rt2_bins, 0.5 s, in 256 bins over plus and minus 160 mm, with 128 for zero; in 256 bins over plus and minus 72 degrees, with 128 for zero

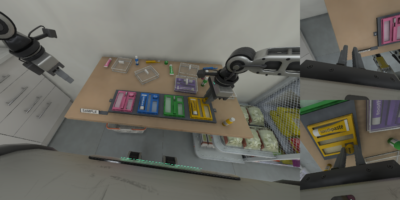R 411 -234 33, 0 0 -100, 100 1 0, 23. L 368 379 136, 16 -7 -99, -43 -90 0, 14. Base. Head 7 56. Camera 110 9 430, 55 7 -83, 12 -99 0

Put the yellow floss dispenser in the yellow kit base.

0 128 128 124 128 128 128 207 128 128 128 128 128 128 222 128 128 128 128 128
